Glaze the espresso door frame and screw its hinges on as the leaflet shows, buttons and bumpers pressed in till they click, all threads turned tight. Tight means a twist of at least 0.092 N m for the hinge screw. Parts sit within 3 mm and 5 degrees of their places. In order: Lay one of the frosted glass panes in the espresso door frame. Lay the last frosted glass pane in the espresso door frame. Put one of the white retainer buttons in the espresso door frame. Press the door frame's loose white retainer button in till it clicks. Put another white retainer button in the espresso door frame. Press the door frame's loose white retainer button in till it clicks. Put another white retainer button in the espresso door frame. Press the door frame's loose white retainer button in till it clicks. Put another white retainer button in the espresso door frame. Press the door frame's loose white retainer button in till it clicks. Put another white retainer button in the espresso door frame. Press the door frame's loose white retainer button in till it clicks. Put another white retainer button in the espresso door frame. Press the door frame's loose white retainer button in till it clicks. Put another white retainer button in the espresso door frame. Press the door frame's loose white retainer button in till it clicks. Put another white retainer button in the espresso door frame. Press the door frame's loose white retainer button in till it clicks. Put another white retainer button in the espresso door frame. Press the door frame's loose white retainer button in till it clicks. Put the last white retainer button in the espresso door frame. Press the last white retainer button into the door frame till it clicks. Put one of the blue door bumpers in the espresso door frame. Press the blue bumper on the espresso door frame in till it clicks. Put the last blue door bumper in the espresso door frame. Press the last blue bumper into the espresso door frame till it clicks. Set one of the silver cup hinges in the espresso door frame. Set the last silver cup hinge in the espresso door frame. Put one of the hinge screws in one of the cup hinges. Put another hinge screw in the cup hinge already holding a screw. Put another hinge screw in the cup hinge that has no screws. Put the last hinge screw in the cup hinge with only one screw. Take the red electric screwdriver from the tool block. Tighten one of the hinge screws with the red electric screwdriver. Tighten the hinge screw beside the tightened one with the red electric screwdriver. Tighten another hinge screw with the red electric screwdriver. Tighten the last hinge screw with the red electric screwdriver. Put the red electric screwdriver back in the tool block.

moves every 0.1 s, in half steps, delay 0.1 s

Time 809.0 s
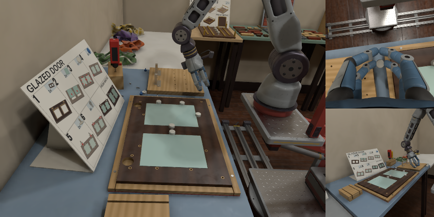C531 R547612492546589496489501401000t519491643i518506642m482517646r482485646e574481482

R412494434497496500500
R412494434498496499500
R410494436500496500500
R410496436499496502500
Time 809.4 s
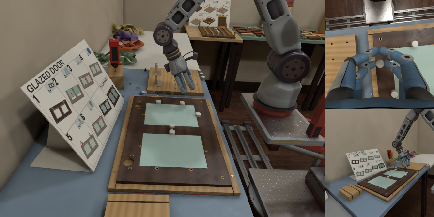C531 R529610479547588497493501400000t519491643i518506642m482517646r482485646e564486476

R410498436499496502500
R412500434
R412500434500496500500
R410502436
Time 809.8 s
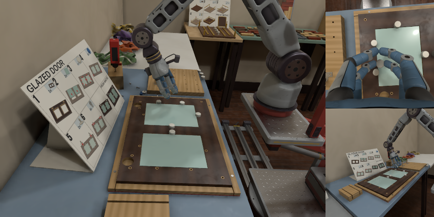C531 R510609465546589499495501400000t519491643i518506642m482517646r482485646e554494469

R412504437499496502500
R417508441499496502500
R428514446
R451520465500498500500
